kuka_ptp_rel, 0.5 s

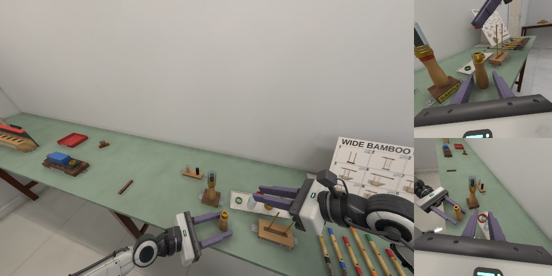R joints 17 46 -24 130 -116 64 -10, 437 -93 163, 42 66 -62, 85 -53 0, 28. L joints -9 37 -39 114 70 -13 129, 377 7 28, 55 -79 -28, -82 -57 0, 56. Torso joints 390. Base. Camera 155 20 573, 78 18 -60, 22 -97 0

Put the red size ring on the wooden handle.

R: PTP_REL {A1 -4.97, A2 -7.10, A3 -9.57, A4 10.03, A5 -19.34, A6 3.43, A7 10.98}
R: GRIP(25.6)
L: PTP_REL {A1 -3.03, A2 -10.18, A3 10.03, A4 6.83, A5 -24.37, A6 -24.87, A7 17.44}
